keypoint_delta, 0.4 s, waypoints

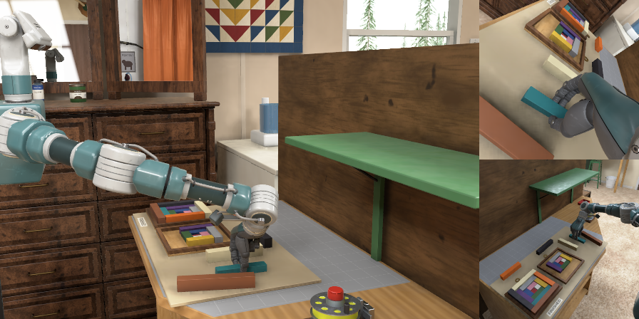R -2 487 1148, -2 100 7, -29 -7 95, 20, tips 15 29 124, 23 64 125, 6 64 125, -10 41 58, -21 40 53. Base. Camera 517, 0 19 98, 100 1 0

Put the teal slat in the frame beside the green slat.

R498468502495500514505502486t501512497i500494498m500494497r500500499l500501498
